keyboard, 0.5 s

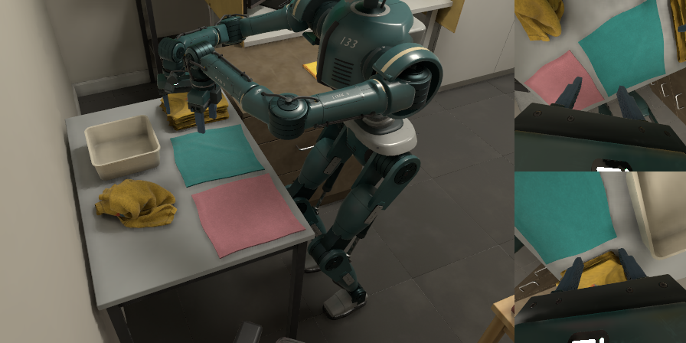R -251 861 1229, 0 100 1, -99 1 -16, 64. L -144 785 1057, 0 100 0, 36 0 93, 65. Base. Camera 988, 0 68 73, 100 0 0

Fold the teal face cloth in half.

R> a3 f19 s5 q3 x14 L> a18 f41 s12 e18 x14
